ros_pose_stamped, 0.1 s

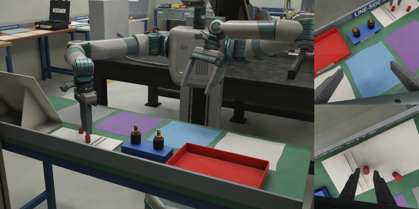R 700 -307 65, 0 0 -100, -64 -77 0, 36. L 483 86 226, 38 -24 -89, -53 -85 0, 128. Base. Camera 1837 370 645, -89 -30 -34, -32 95 1
right_pose: {position: {x: 0.6996, y: -0.3071, z: 0.0654}, orientation: {x: 0.940, y: -0.342, z: -0.001, w: 0.002}}
right_gripper: {position: 0.0359}
left_pose: {position: {x: 0.4827, y: 0.0859, z: 0.2256}, orientation: {x: 0.935, y: -0.267, z: 0.224, w: 0.065}}
left_gripper: {position: 0.1280}
base: {forward: 0.0000, left: 0.0000, turn_left: 0.000}

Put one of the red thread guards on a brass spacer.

right_pose: {position: {x: 0.6995, y: -0.3067, z: 0.0617}, orientation: {x: 0.940, y: -0.342, z: 0.000, w: 0.001}}
left_pose: {position: {x: 0.4824, y: 0.0858, z: 0.2259}, orientation: {x: 0.935, y: -0.267, z: 0.224, w: 0.065}}
